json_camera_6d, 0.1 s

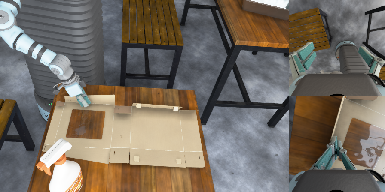R -258 31 1121, 23 63 74, 30 68 -67, 0. L 125 -597 1427, -10 67 74, -15 72 -67, 120. Camera 1610, 10 -66 -74
{"right": {"position": [-0.258, 0.031, 1.121], "rotation": [0.926, -0.376, 0.036, 0.301, 0.677, -0.671], "gripper": 0.000}, "left": {"position": [0.125, -0.597, 1.427], "rotation": [0.983, 0.178, -0.033, -0.153, 0.725, -0.671], "gripper": 0.120}}

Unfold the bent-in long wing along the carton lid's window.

{"right": {"position": [-0.261, 0.035, 1.130], "rotation": [0.865, -0.490, 0.109, 0.424, 0.595, -0.683], "gripper": 0.000}, "left": {"position": [0.126, -0.595, 1.425], "rotation": [0.983, 0.179, -0.031, -0.154, 0.727, -0.669], "gripper": 0.120}}
